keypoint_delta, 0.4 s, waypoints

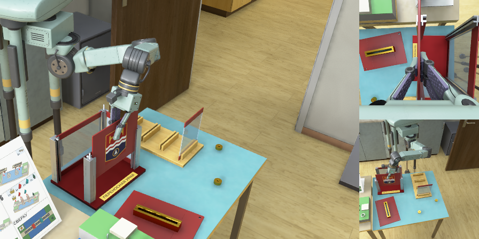R -117 813 1137, -19 94 -29, -83 0 56, 3. Base. Camera 1795, 6 54 84, 99 -11 0

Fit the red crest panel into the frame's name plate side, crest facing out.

R500571501496499502504499497
